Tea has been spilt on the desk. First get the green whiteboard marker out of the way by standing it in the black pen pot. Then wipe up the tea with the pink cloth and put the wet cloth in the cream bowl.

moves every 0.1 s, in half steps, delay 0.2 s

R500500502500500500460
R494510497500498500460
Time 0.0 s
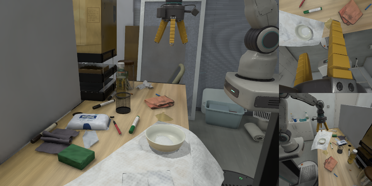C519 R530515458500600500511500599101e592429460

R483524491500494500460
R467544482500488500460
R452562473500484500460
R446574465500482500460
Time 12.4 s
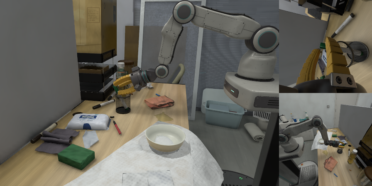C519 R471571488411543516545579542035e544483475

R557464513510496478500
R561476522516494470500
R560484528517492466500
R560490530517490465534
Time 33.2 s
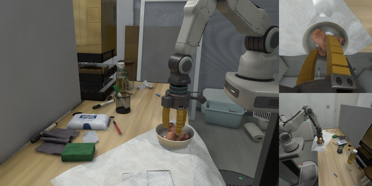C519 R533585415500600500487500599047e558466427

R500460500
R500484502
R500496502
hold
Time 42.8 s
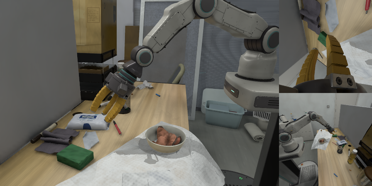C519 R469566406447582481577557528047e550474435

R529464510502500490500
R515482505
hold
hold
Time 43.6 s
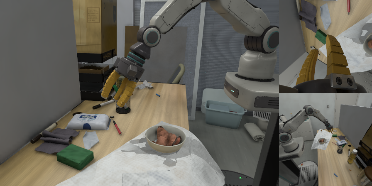C519 R476558407452586483581551529047e555465436

hold
hold
hold
hold
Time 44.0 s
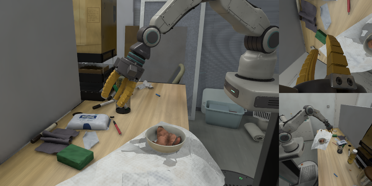C519 R476558407452586483581551529047e555465436

hold
hold
hold
hold
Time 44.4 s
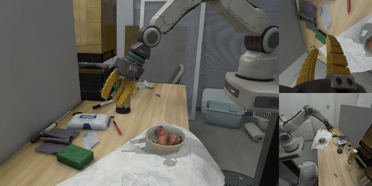C519 R476558407452586483581551529047e555465436

hold
hold
hold
hold
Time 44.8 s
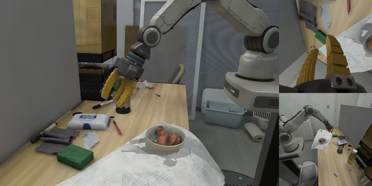C519 R476558407452586483581551529047e555465436

done
